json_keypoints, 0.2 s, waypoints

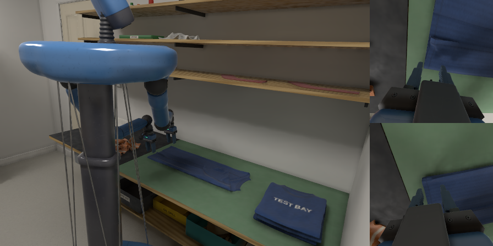R 645 -218 68, 4 -13 -99, -53 -85 9, 45. L 470 -97 60, 4 -13 -99, -53 -85 9, 44. Base. Camera -1070 -466 758, 95 8 -30, 10 -99 4
{"right": {"points": [640.4, -201.7, 186.5, 662.2, -190.1, 64.7, 628.1, -244.9, 70.6]}, "left": {"points": [465.1, -82.1, 178.8, 453.1, -124.3, 62.7, 486.7, -70.3, 57.1]}, "base": [0.0, 0.0, 0.000]}

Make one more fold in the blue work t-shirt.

{"right": {"points": [644.1, -192.0, 147.1, 666.6, -180.5, 25.4, 632.7, -235.4, 31.2]}, "left": {"points": [464.8, -80.3, 146.0, 452.6, -122.4, 29.9, 486.3, -68.5, 24.3]}, "base": [-0.1, -0.1, 0.000]}
